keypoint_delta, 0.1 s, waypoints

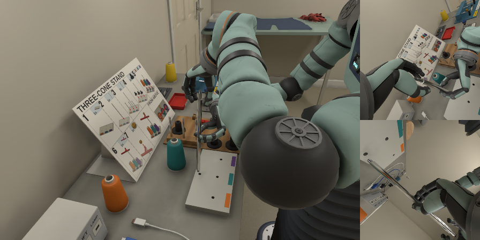R 29 415 535, -84 5 -54, 54 2 -84, 6, tips 12 29 104, 20 48 106, 5 48 106. L 31 297 533, 0 100 0, 74 0 -67, 28, tips 12 -19 104, 20 -59 105, 5 -60 105. Base. Camera 587, -4 55 83, 100 7 0

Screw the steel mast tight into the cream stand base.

R500500500504499495497499505t501514495i499493497m500491495 L500509500502501497497500504t500500500i500500500m500501499 B501500500
